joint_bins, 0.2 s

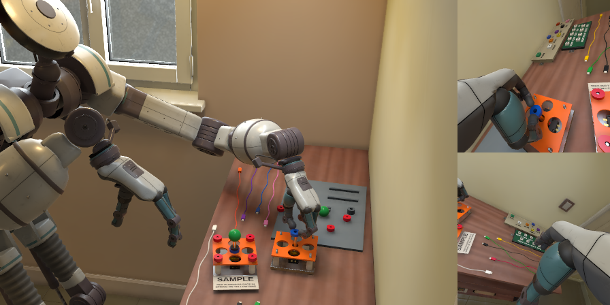R joints 83 65 -30 126 -112 98 -135, 617 -331 319, 0 0 -100, 100 0 0, 119, tips 21 -14 152, 30 130 154, 6 130 155. L joints 78 33 -43 92 56 -75 11, 831 112 91, -4 -8 -100, -87 50 -1, 9, tips 24 -36 133, 27 -76 135, 9 -55 79. Torso joints 465. Base. Camera 1216 -1279 1059, -35 82 -45, 92 40 1

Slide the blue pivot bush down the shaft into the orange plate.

128 128 128 128 128 128 128 255 128 128 128 128 128 128 128 128 128 129 128 128 128 128 127 128 0 128 128 128 128 128 128 128 128 128 128 128 128 128
